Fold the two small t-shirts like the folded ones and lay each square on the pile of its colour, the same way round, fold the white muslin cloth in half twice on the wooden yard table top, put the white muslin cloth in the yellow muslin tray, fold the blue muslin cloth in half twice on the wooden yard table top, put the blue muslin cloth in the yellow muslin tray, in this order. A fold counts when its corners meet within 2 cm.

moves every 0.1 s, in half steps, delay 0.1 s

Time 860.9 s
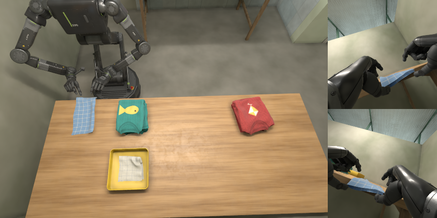C565 R353763406547538420502409458032t514515624i515579625m506544574r490540566l479539559e268720455 L379764408460537416498591542036t514488624i515418626m506456574r490460566l479461560e462749499

R504508470496500500500 L502508470494500500500
R502504468496500500500 L502506470
R501502474 L501504474498500500500t500499500i500501500
R501498484 L503500482
R500496494t501501500 L500496492t500498500i500502500
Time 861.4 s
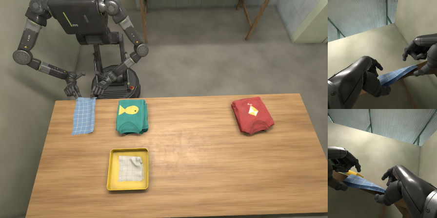C565 R353765399548534419502407462032t514515624i515579625m506544574r490540566l479539559e271722453 L379767401460534415498593538036t515488624i515418626m506456574r490460566l479461560e459749493

R500492500t501506500i501495500r500500499 L500488498t500496500i500503500
R500488502t500503500i500498500r499500500 L500484500t500491499i501509499m500500497r500500498l500499498
R500486502t500504500i500497500r499500500 L500484500t500497500i500503500m499500500r500499500l500499500
R500486500t500509499i500491499m500500498r500500498l500500498e500490494 L500486500t500495500i500506500m500500499r500500499l500500499
R500488500t500502500i500498500m500500501r501500500l500499500 L500486502t500500501i500499500m500500502r500500501l500501501
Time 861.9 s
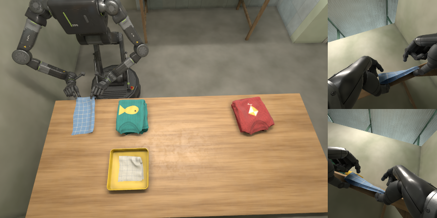C565 R353763398548534419501407462027t515518624i515576625m506544574r490540566l479539559e271721453 L379765399460534415498593538026t515482624i516425625m506456573r490460565l479460559e459749493

R502488500t501507499i501493499m500500499r500500499l500500499 L502486502t500496500i500505500m500500501
R500490502t500497501i500502501m500500501r500500501l500500501 L502488500t500499500i499500500m500500501l500500501
R500490502t500499500m500500501 L502488500t500498500i500502500
R500492500i499502500 L500488502t500496499i500503499
R500492500t500501500 L500488502t500498500i500503500
